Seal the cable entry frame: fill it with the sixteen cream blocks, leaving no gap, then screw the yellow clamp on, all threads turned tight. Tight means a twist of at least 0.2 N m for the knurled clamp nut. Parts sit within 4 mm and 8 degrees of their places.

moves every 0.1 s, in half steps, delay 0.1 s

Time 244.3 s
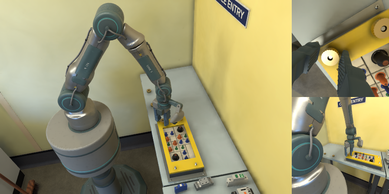C542 R504728456500600500590500456039e458581455

R501498520502374498500
R494496519502374500500
R490496519500376500500
R486498516500376500500
R484498514500376500500
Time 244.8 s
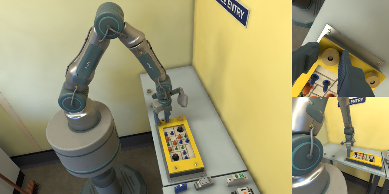C542 R504728461501600500579500561039e458581458

R481498510500374500500
R479496507500374500500
R478498501500374500500
R479498497502376500500
R479498495500376500500
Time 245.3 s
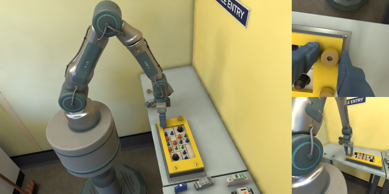C542 R499728463501600500480501598039e456579459

R483496490500374500500
R484496488500374500500
R488498483500374502500
R492498481498374500500
R495498480498374500500
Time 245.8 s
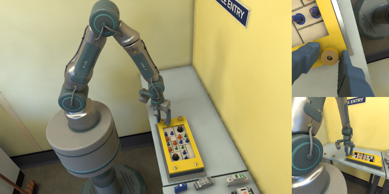C542 R496728460501600500407501536039e454578457

R500498482500376500500
R504498483500376500500
R508498485500374500500
R511498489500382500500
R510498497498424500500
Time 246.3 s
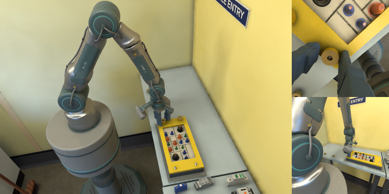C542 R498728455500600501434501425039e455579454

R504498503498470498462
R501498506
R499498504
hold
hold
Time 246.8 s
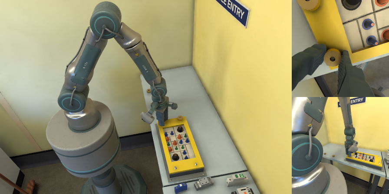C542 R499728455501600500453500412027e456579455

hold
R496498501502504500500
R494498503502528500500
R493498505502556500500
R491498507502588500500
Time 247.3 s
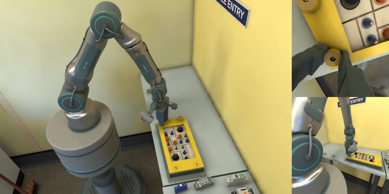C542 R499728455501600500442500418026e455579455

R489498511502612500500
R492498513502622500500
R494498515502624500500
R498498514500624500500
R500498514500626500500
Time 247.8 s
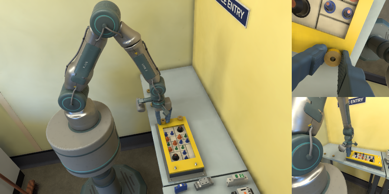C542 R497728458500600500400500505026e455579457

R503498512500626498500
R505498511500624498500
R507498509500624498500
R509498507500624498500
R510498503500626498500
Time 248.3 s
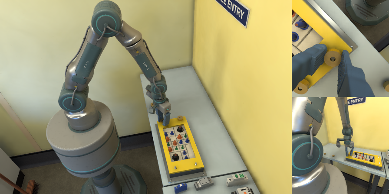C542 R499728461500600500460500591026e456580458

R510498501500626500500
R510498497500624500500
R509498495500624500500
R507498491500624500500
R505498489500626500500
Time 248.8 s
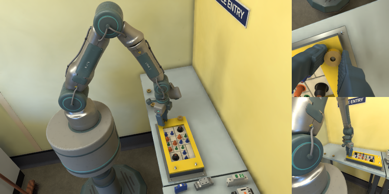C542 R503728461501600501564499577026e457581457

R502498488500626500500
R500498488500624500500
R497498488500624500500
R495498489500624500500
R491498489500626502500
